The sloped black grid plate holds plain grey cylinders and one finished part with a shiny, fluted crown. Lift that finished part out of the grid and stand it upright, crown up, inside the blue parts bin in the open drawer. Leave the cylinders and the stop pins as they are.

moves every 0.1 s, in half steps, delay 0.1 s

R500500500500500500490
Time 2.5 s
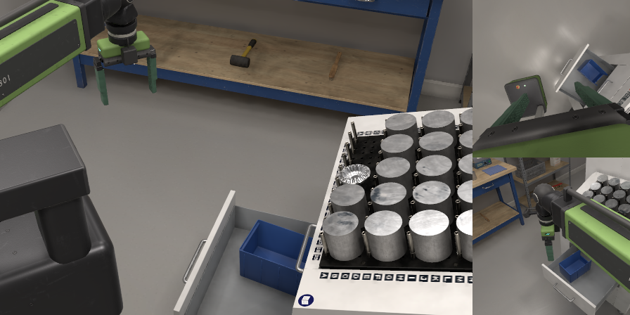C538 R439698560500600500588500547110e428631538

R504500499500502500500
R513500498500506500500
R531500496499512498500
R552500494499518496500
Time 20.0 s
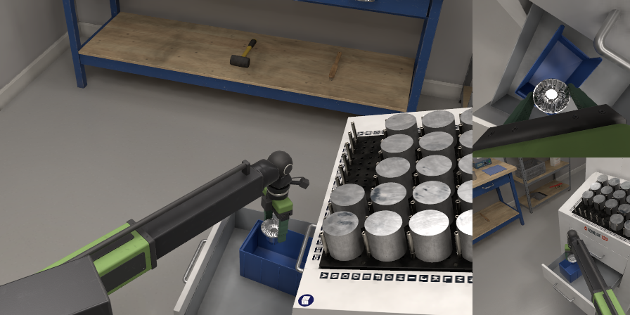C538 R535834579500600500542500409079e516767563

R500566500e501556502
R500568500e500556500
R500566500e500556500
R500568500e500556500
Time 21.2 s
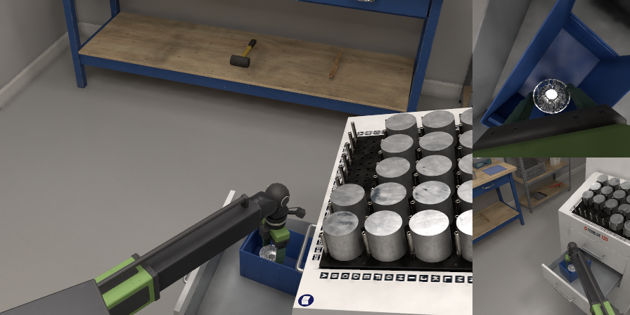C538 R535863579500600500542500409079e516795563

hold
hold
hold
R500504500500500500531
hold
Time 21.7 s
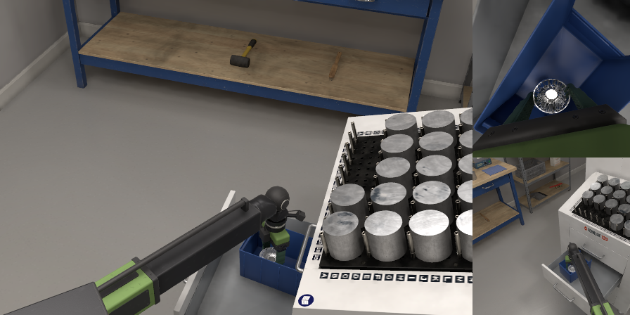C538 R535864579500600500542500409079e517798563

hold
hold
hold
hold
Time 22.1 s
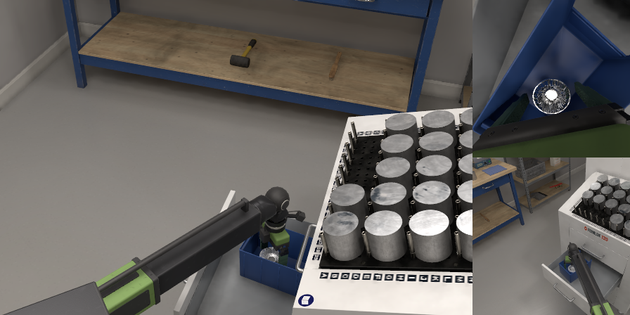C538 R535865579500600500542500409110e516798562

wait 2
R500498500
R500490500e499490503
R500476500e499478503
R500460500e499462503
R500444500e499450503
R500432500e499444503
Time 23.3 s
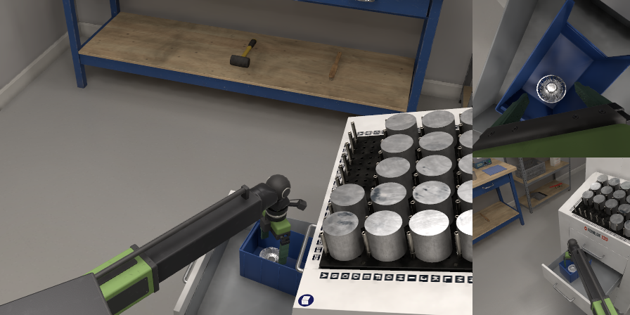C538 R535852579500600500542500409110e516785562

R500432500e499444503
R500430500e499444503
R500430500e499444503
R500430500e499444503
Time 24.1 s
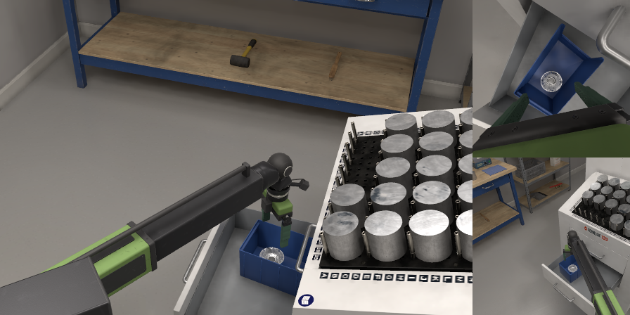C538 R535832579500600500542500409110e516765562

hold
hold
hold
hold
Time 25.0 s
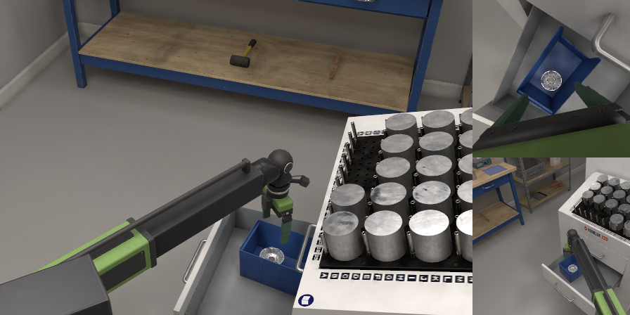C538 R535830579500600500542500409110e516763562

done
